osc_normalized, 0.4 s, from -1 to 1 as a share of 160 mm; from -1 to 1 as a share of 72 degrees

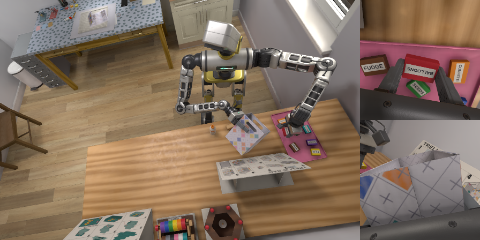R 461 124 157, 75 66 6, 46 -58 67, 80. L 433 344 56, 0 -1 -100, -100 -9 0, 51. Base. Camera 894 -71 1178, -42 -17 -89, -7 98 -16

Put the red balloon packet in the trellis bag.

[0.000, 0.000, 0.000, 0.000, 0.000, 0.000, -0.42, 0.001, -0.248, 0.602, -0.157, -0.081, 0.191, 0.10, 0.000, 0.000, 0.000]
